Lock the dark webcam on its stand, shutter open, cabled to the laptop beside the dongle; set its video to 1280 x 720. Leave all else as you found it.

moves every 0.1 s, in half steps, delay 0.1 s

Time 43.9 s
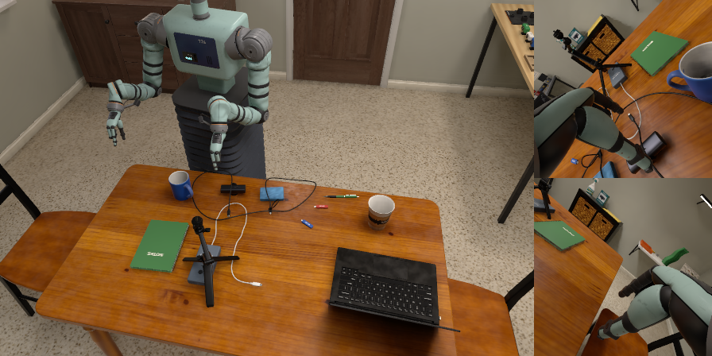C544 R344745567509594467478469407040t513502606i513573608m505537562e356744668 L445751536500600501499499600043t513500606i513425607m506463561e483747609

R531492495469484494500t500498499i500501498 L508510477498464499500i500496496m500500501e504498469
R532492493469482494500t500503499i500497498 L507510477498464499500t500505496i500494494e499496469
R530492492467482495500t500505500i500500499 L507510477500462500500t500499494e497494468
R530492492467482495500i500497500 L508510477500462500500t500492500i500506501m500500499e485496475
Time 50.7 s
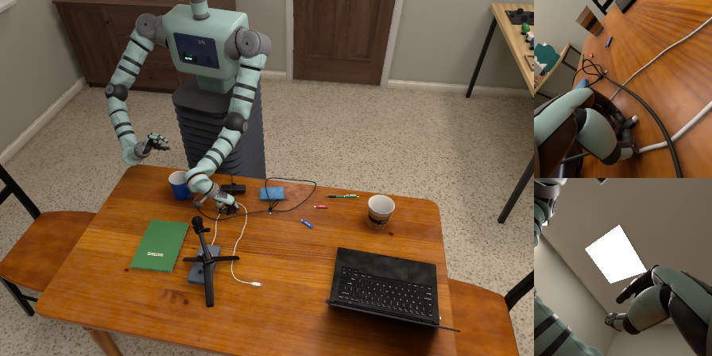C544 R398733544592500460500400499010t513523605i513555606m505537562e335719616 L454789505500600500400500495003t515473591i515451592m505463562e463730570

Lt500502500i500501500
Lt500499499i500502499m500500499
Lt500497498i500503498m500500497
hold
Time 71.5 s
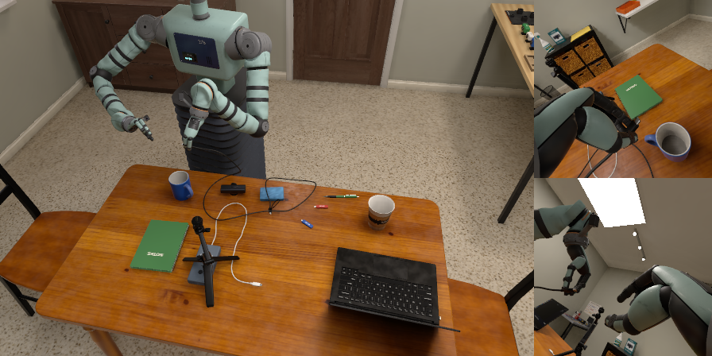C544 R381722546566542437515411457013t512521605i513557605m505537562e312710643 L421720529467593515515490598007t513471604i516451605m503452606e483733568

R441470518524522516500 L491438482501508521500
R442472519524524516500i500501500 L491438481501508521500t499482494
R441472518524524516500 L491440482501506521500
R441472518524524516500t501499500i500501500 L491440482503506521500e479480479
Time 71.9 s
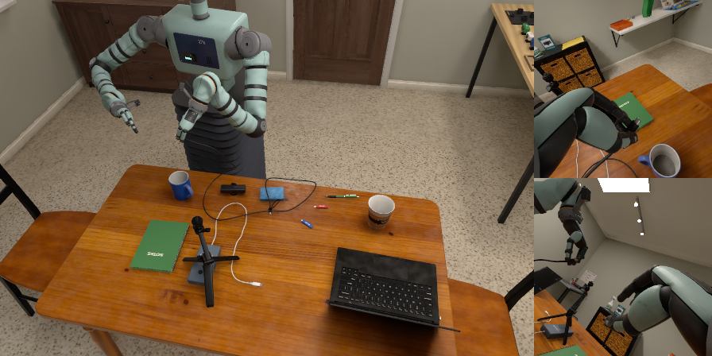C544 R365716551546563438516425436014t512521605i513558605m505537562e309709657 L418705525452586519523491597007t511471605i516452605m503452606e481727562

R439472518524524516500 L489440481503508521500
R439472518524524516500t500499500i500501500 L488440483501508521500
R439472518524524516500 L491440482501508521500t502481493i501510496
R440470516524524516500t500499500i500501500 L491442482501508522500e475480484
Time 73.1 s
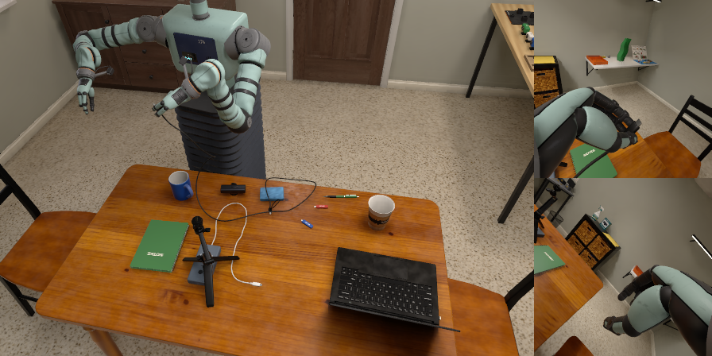C544 R328703560498594466495466406017t513518605i513561605m505537562e300683664 L410673514427560532540500592007t511471605i519452605m503452606e468713550

R501496503
Lt503481492
hold
hold
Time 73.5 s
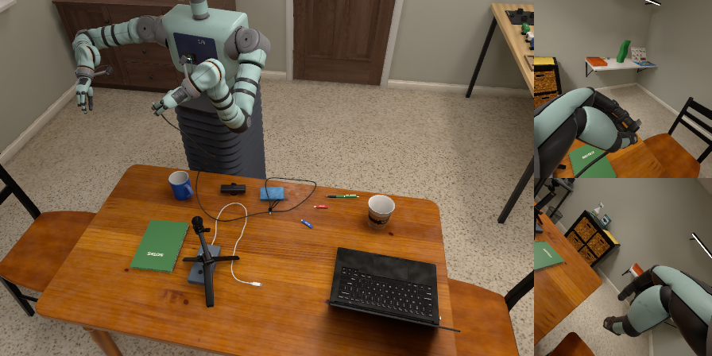C544 R328703561498594466494466406017t513518605i513561605m505537562e300683664 L410673514426560531539500592007t512471604i519452605m503452606e467713551

R504498500
R507498499 L504498500
R504498500
hold
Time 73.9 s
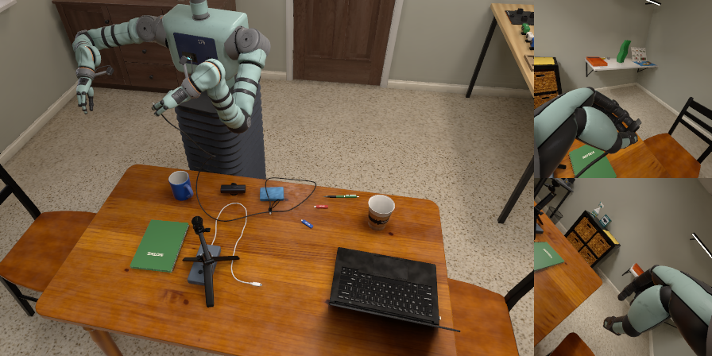C544 R329703560498594466495466406017t513518605i513561605m505537562e300683663 L410673514426560532539500592006t512471604i519452605m503452606e468713551

hold
hold
B500504501
B500512502
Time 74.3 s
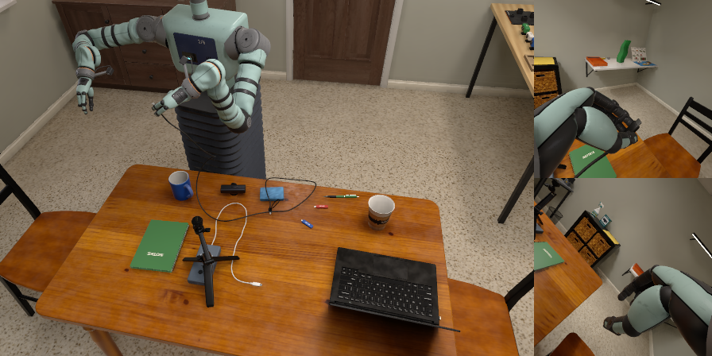C544 R329703560498594466495466406017t513518605i513561605m505537562e300683663 L410673514427560531539500592006t512471604i519452605m503452606e468713550

L509498500 B500522503
Lt503482493i498510496m501509495 B499531505
B499539507
B499546508
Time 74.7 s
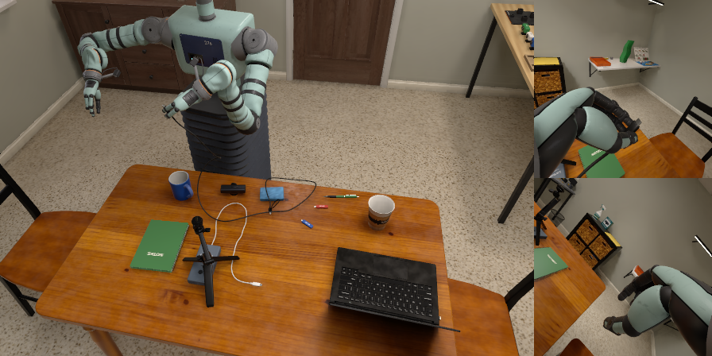C544 R342703553499594466496466406018t513518605i513561605m505537562e312683655 L425673508426560530538500593006t513471604i517452605m503453605e482713546

B499553509
B499559510
B499563511
B498566511
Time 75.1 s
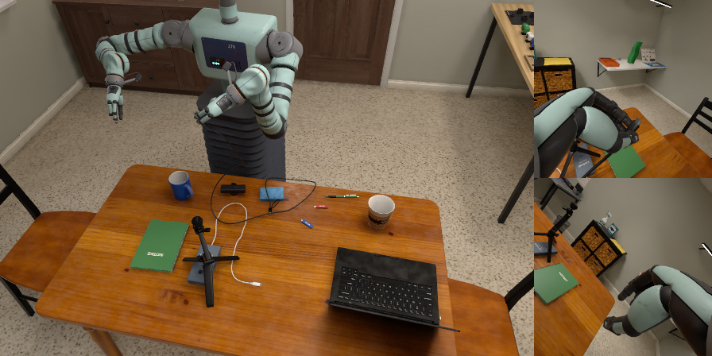C544 R368703541500594466499466406018t513518605i513561605m505537562e335683642 L452673499425560528535500594006t513471604i517452605m503453605e508713538

B498568512
B498568512
B499567511
B499565511
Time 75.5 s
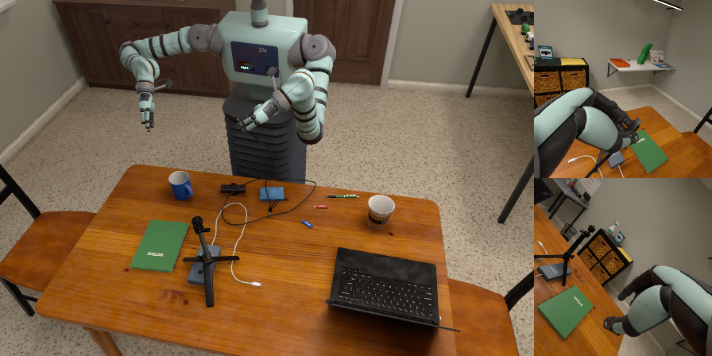C544 R404703527501594466503466406018t513518605i513561605m505537562e363683628 L490673487424560525531500595006t513471604i517452605m503453605e540713530

B498561511
B498556510
L497494505500500500500 B499551509
B499544507
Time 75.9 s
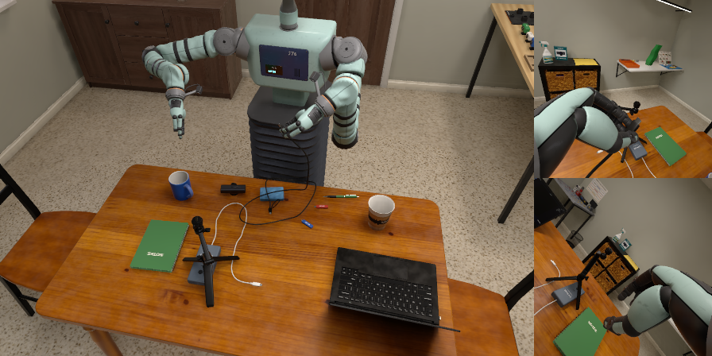C544 R428703518502594466505466406018t513518605i513561605m505537562e387683617 L514673481423560523529500596006t513471604i517452605m503453605e567713524

B500536506
B500527505
B500518503
Lt500481493m501507497 B500509501
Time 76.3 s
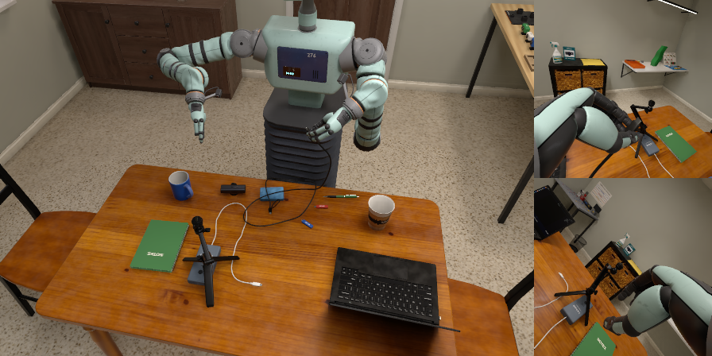C544 R442703512502594466507466406018t513518605i513561605m505537562e399683611 L529673477423559522527500596006t513471604i517452605m503453605e580713521

hold
hold
hold
hold
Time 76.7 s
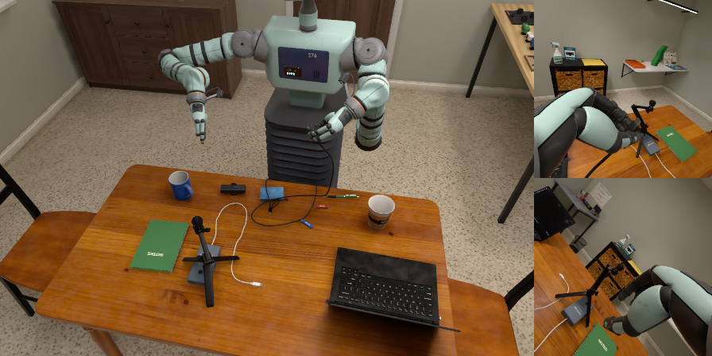C544 R441703513502594466506466406018t513518605i513561605m505537562e400683611 L527673477423560522527500596007t512471604i517452605m504452606e581713521

hold
R506496501 L506498501
hold
hold
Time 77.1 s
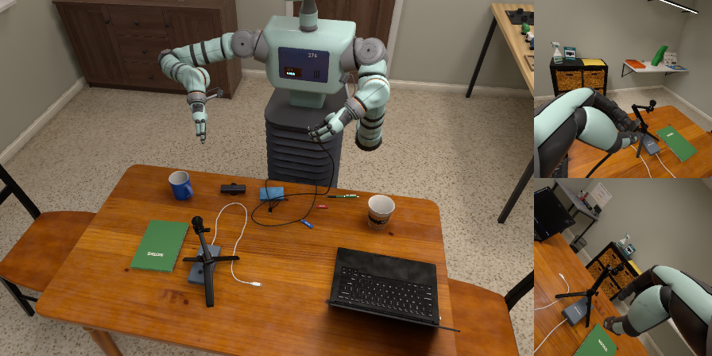C544 R442703513502594466507466406018t513518605i513561605m505537562e400683611 L528673477423560522527500596007t512471604i517452605m504452606e581713521

hold
hold
L502468496500494504500
L501438489500486509500
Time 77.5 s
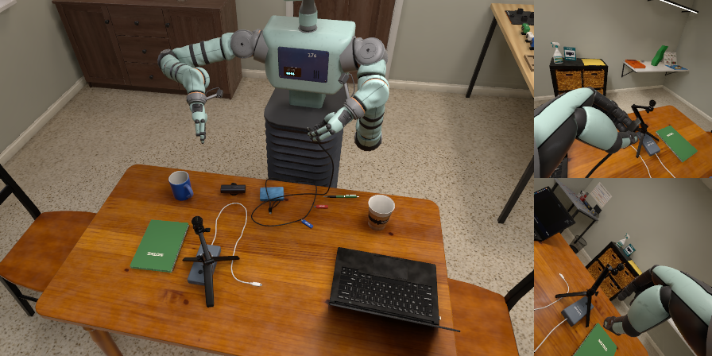C544 R441703513502594466506466406018t513518605i513561605m505537562e400683611 L528668476421558519524500597007t512471604i517452605m504452606e581711520

L498420486499482513500e481456475
L494410484498478514500e472452476
L494406484498478514500e473446477
L494406484498478514500e477442478
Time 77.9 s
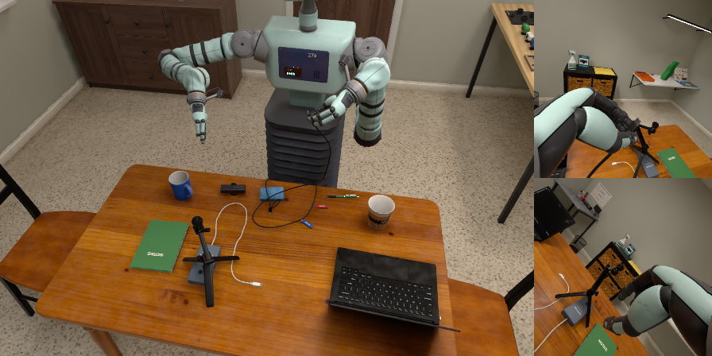C544 R441703513502594466506466406018t513518605i513561605m505537562e400683611 L526649471414550506509503600007t512471604i517452605m504452606e576700514

L497404483497476516500e476442480
L497406483497476516500e477440483
L495406482499478517500e478438485
L494406484499478517500e476434489
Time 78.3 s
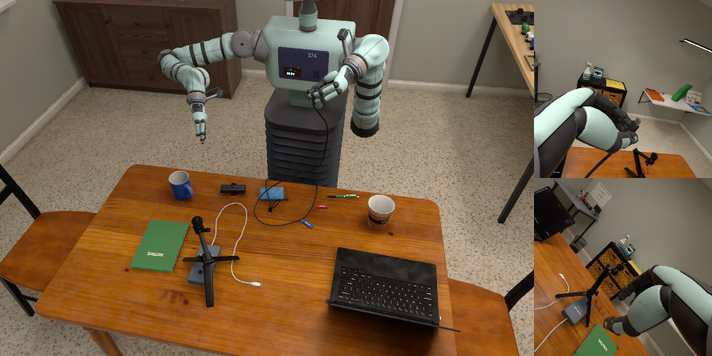C544 R441703513502594466506466406018t513518605i513561605m505537562e400683611 L524631467409541492493504600007t512471604i517452605m504452606e572686510

L494406484498476514500e477434492
L494406484498476514500
L494406484497476516500
L496406485497476516500
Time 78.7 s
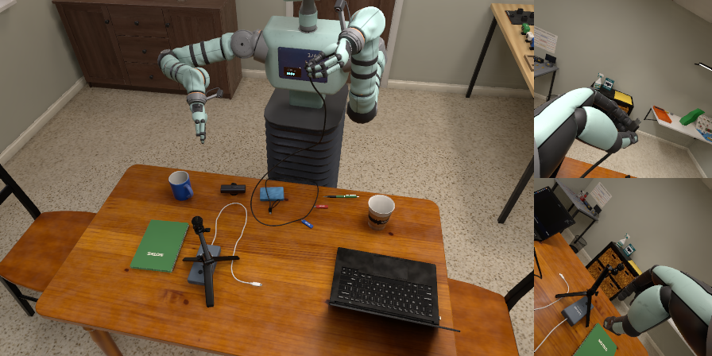C544 R441703513502594466506466406018t513518605i513561605m505537562e400683611 L522608461408529474474503596007t512471604i517452605m504452606e567670508

L496406485497478516500
L494408484498478514500
L496416485498478514500t502481493m500508496
L497430488497482512500
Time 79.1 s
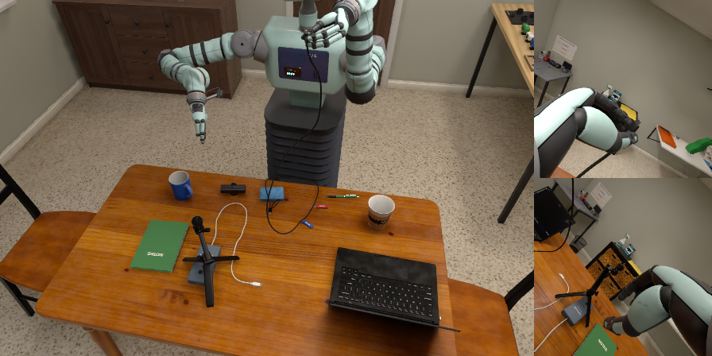C544 R441703513502594466506466406018t513518605i513561605m505537562e400683611 L521591457410521461460501592007t512471604i517452605m504452606e565654510

L501458494498490508500
hold
hold
hold
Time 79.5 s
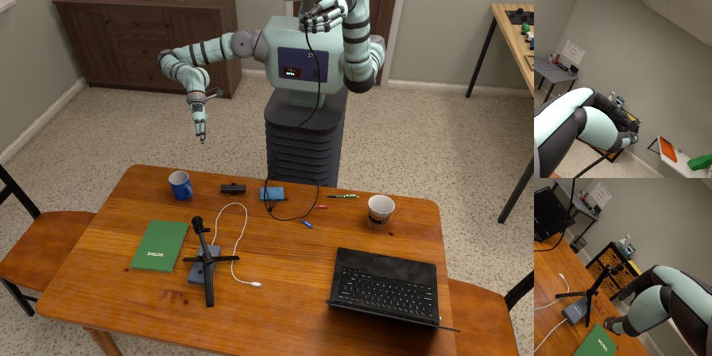C544 R441703513502594466506466406018t513518605i513561605m505537562e400683611 L520585456411517457456500590007t512471604i517452605m503452606e564649511

hold
hold
L503496504
hold
